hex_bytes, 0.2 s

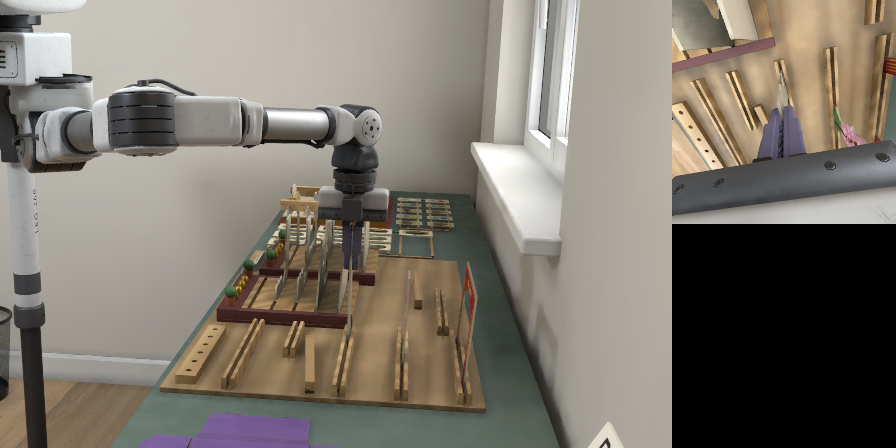R 38 375 1415, 0 100 0, 100 0 -8, 2. Base. Camera 526, 1 22 98, 100 -3 0

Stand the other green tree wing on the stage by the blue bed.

8027F5702800800800FF2800800800
